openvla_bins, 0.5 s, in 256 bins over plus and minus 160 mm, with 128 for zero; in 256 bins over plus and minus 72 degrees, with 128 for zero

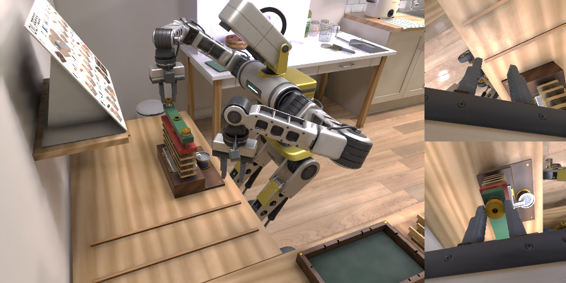R -153 -150 1072, -2 82 57, 93 -19 31, 29. L 58 97 868, -1 83 56, -95 -18 24, 41. Base. Camera 1539, 2 -83 -56

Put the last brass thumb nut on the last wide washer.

128 131 130 128 144 139 43 128 128 128 128 128 128 94 128 128 128
